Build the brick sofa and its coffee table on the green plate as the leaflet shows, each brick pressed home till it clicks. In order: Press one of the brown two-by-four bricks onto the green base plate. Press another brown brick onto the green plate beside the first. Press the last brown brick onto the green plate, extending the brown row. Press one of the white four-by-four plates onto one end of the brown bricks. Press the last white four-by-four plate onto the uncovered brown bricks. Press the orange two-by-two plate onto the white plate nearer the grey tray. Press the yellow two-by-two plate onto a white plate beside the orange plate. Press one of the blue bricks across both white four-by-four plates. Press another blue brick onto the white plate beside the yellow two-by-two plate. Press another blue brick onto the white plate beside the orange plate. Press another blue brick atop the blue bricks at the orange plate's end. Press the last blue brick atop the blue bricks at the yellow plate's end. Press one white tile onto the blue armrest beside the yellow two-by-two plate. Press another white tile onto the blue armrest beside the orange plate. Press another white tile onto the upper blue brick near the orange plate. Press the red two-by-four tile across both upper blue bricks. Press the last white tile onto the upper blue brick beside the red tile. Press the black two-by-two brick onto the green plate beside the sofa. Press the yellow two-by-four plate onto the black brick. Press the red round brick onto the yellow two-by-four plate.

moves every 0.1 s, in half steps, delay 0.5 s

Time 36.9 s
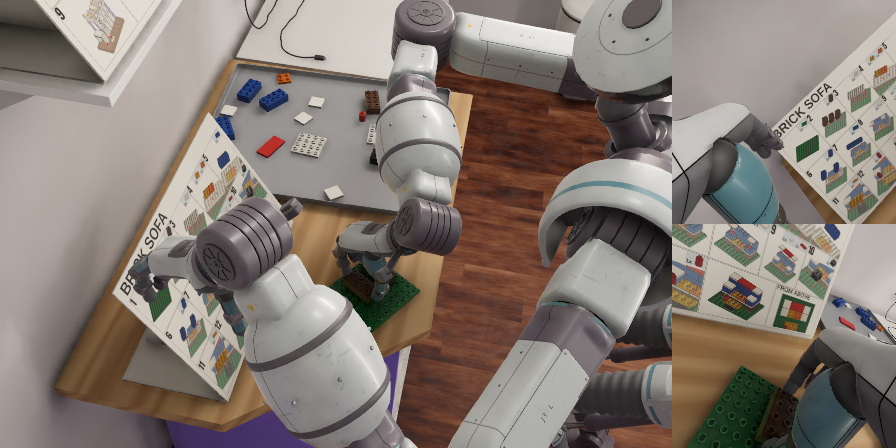C548 R512785468499600500431500572038t522518653i521597654m509556579e542717561 L451722407500600500587500451119t521514652i530370654m506370654e535745339

R501504511501496502500
R501506506t499510499
R501506502
R500504500
R499504498
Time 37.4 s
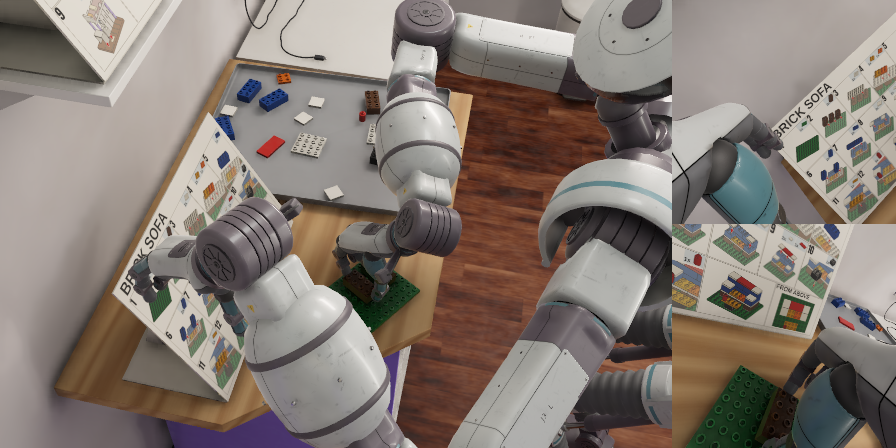C548 R512786469499600500430499571038t522518653i521597654m509556579e542717561 L451723407500600500587500451119t521514652i530370654m506370654e535745340

R500504500
R500504500
R499506503
hold
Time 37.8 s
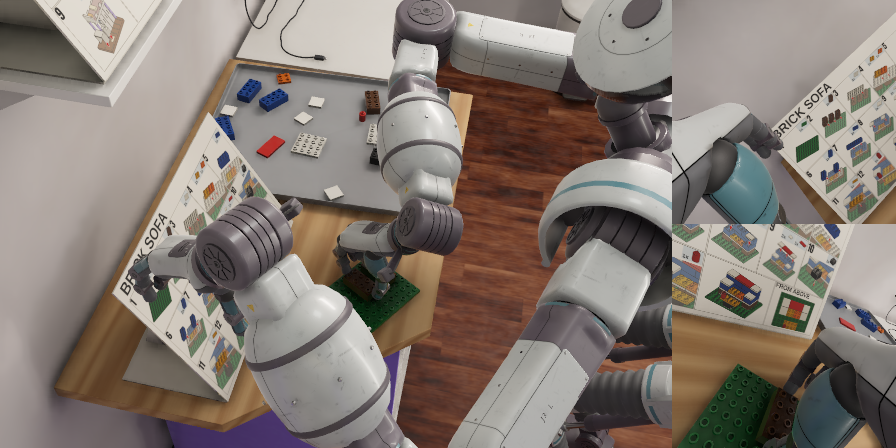C548 R512787470498600500429499570038t521518653i521597654m509556579e543717562 L451723407500600500587500451119t521514652i530370654m506370654e535745340

hold
R500506500
hold
R500504500t502510499
R500502500500502500500
R500498500
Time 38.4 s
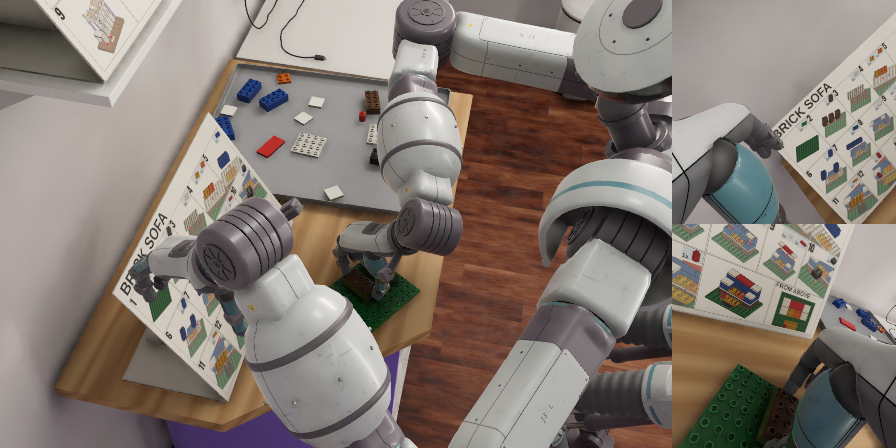C548 R512787470498600500429499570038t520517653i521596654m509556579e543717563 L452722407500600500587500451119t521514652i530370654m506370654e535745340

R499498498500502500500
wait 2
R500502500
R500504500
R500504500
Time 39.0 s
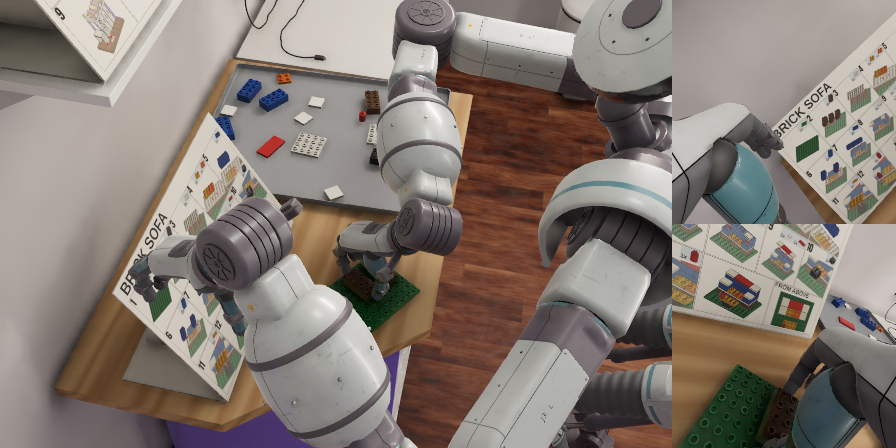C548 R512787470498600500430499571038t521517653i521596654m509556579e543718563 L451723407500600500587500451119t521514652i530370654m506370654e535745340

R500504500
hold
R500504500
hold
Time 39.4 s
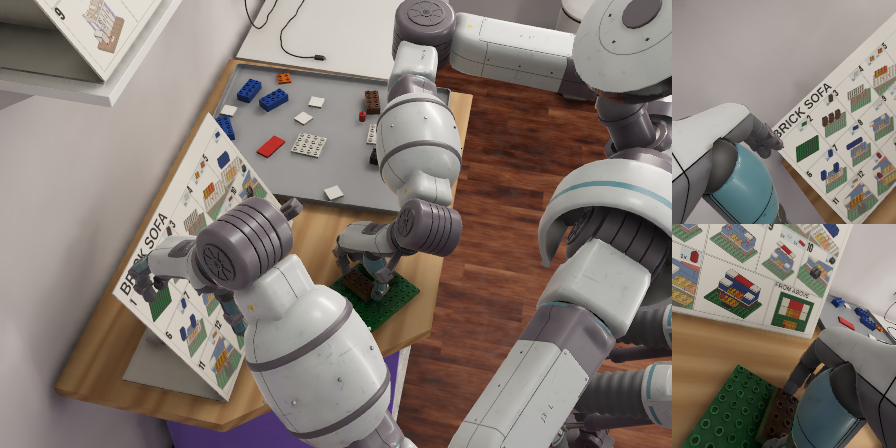C548 R512787470498600500430499571038t521517653i521596654m509556579e542718562 L451722407500600500587500451119t521514652i530370654m506370654e535745340

hold
R500512500t501518498i502483498m500500501
R500518500t502528495i504473495e499502494
R500524500503500501500t502532494i504469494
R500528500t503532494i505469493
R500532500503500501500m500500499e498526497
R498530501i505468493e499534498
R498532501503500501500e498530497
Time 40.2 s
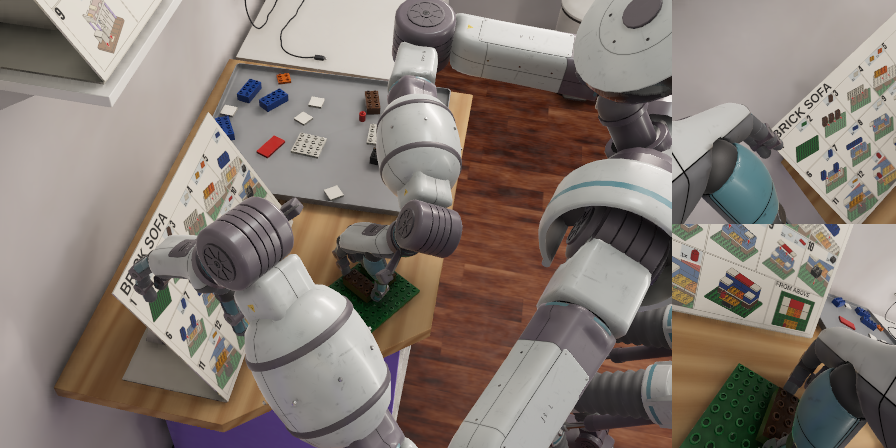C548 R512788470498600500430498571037t521518653i521596654m509556579e542718562 L452722407500600500587500451119t521514652i530370654m506370654e535745340

hold
hold
hold
R498516501t502524496i503476496
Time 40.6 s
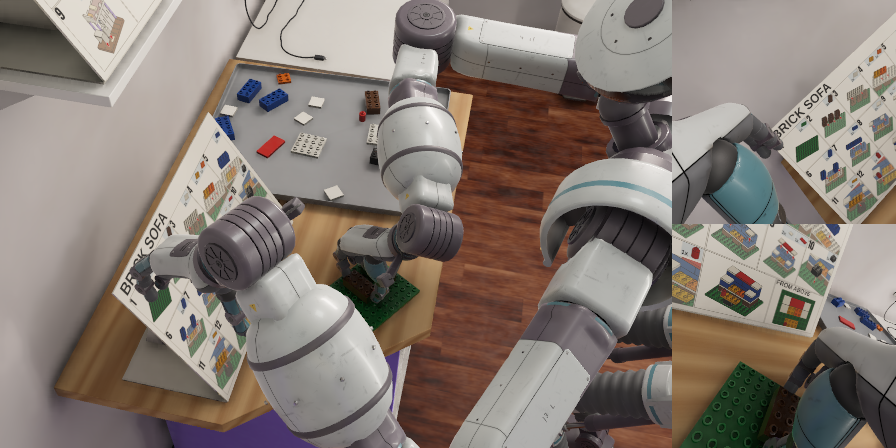C548 R512789470497600501430497572036t521519653i522596654m509556579e542719561 L452722407500600500587500451119t521514652i530370654m506370654e535745340

R498502501t501508499i501492499
R500498500t499500500i500501500
R501494502t500499500
R501486502i500501500
R500480504
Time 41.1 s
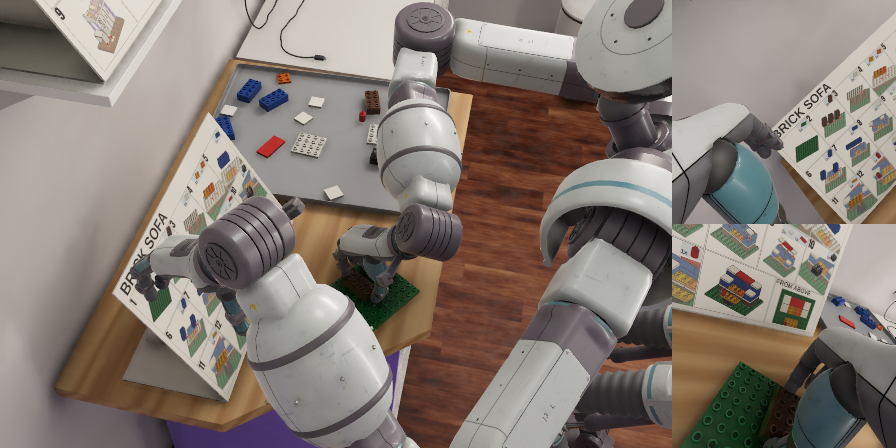C548 R512789470498600501430498572036t521519653i521596654m509556579e542721562 L452722407500600500587500451119t521514652i530370654m506370654e535745340

R501474513500490500500t500498500i500502500
R501472527500480500500t500494500i500506500m500499504e517464546
R503476546500470500500t500491500i500509500m500500507
R504480560500464500500i500508500m500500507e539448586
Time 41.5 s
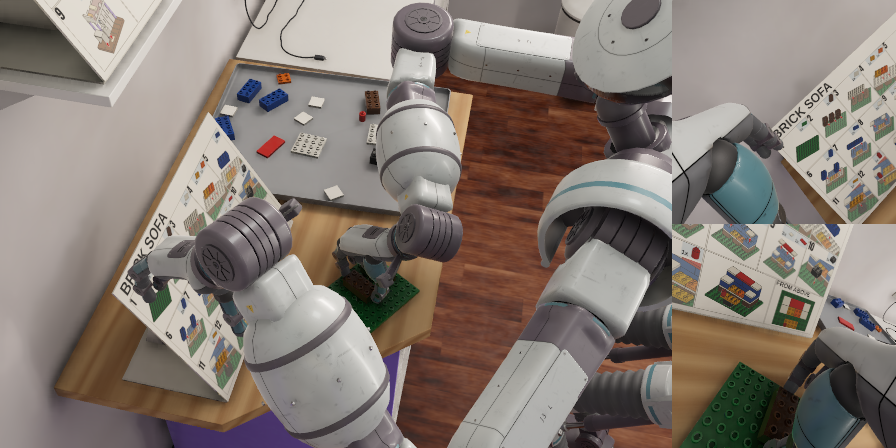C548 R512788470497600502430497571040t521517653i521598654m509556579e542721561 L451723407501600500587500451119t521514652i530370654m506370654e535745339

R506488572500462500500m500500508e551452602
R505490578500460500500m500500506e561464608
R508494583500460500500m500499506e571482614
R507494586499462498500e581492620
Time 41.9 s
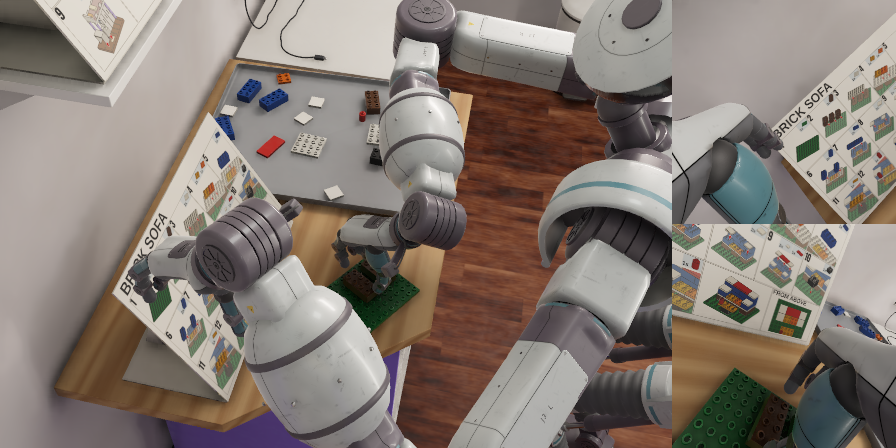C548 R512783472497600502425496566043t521515653i521600654m509555579e544717566 L451723407500600500587500451119t521514652i530370654m506370654e535745340

R505494587499462498500e589494613
R505496587500460500500e598496613
R507494586500460500500e605500609
R507496586499460498500e611504598
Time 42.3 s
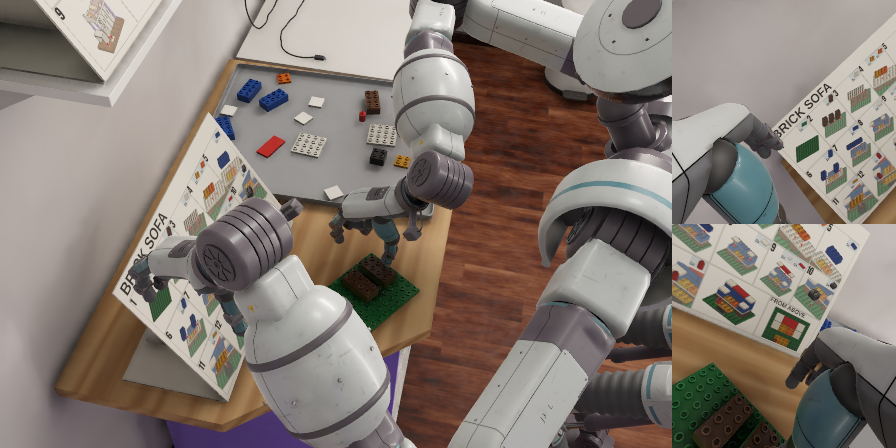C548 R513780486496600502410495544053t521508653i521608654m509555589e554707586 L451723407500600500587500451119t521514652i530370654m506370654e535745340

R504492585499462498500e613498590
R504492585498462501500e612500577
R507498586499462498500e610506569
R503492588499460498500e609498558
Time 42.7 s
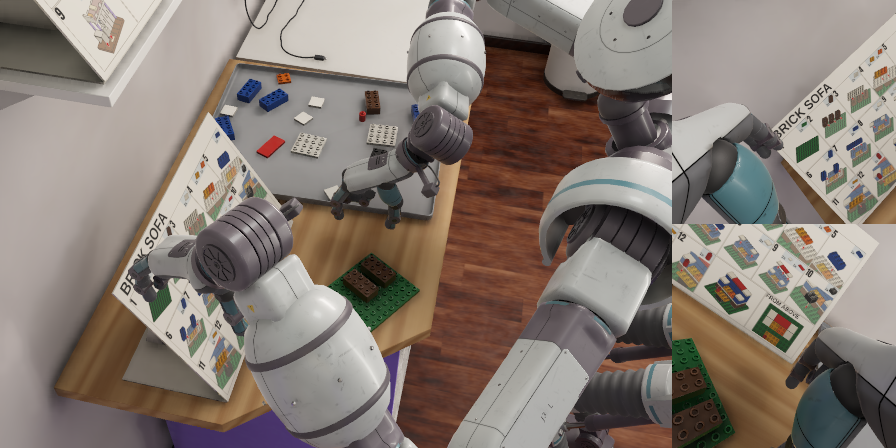C548 R514779504496600502402495517053t521508653i521608654m509554593e571705609 L451722407500600500587500451119t521514652i530370654m506370654e535745340

R503492588499460498500e604494550
R507496586499460498500e593498539 Le500498500
R504496585499462498500e584498531 Le498498501
R502498586499462498500e576504524
